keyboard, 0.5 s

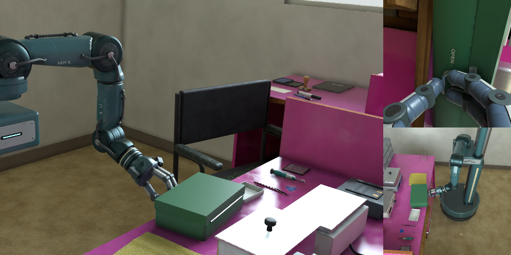R -22 540 1109, 75 47 -46, 46 -88 -15, 3, tips 0 -11 124, 10 8 122, -10 5 121. Camera 571, 2 31 95, 100 -5 0

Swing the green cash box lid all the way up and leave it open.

> a17 r9 w11 i13 e7 l8 z16 thumb 0 -8 -1 index 0 7 1 middle 0 7 2
